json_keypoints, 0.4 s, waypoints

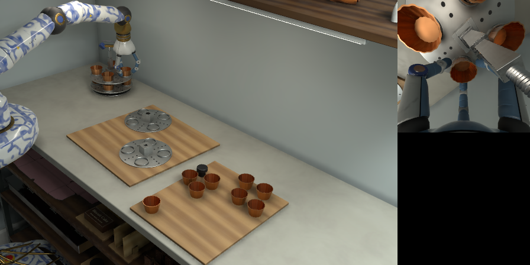R 719 132 95, 9 11 -99, 94 31 12, 52, tips 0 -35 147, 30 17 146, -30 16 146. Base. Camera -447 -1431 917, 63 60 -50, 70 -71 4
{"arm": {"points": [707.9, 118.9, 214.2, 685.2, 120.6, 91.0, 753.4, 143.4, 100.0], "thumb": [0.0, -34.6, 146.7], "index": [30.0, 16.8, 146.5], "middle": [-29.6, 16.1, 146.4]}, "base": [0.0, 0.0, 0.000]}

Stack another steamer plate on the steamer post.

{"arm": {"points": [707.9, 118.9, 222.2, 682.9, 119.9, 98.7, 755.7, 144.2, 108.3], "thumb": [0.0, -36.3, 146.7], "index": [31.9, 17.7, 146.4], "middle": [-32.1, 18.6, 146.4]}, "base": [0.0, 0.2, 0.000]}
